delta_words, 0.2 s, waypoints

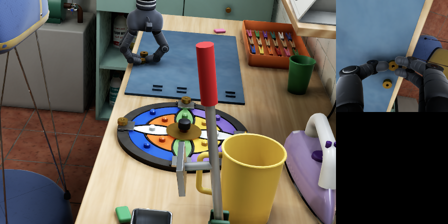R -35 668 1622, -1 100 0, -99 -1 -12, 13, tips 0 -19 158, 15 16 160, -15 17 160. Base. Camera 1522, 3 46 89, 100 -7 0

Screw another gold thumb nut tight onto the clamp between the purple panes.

R up 12 close 13t500503498i500497499m500497499 B500500500
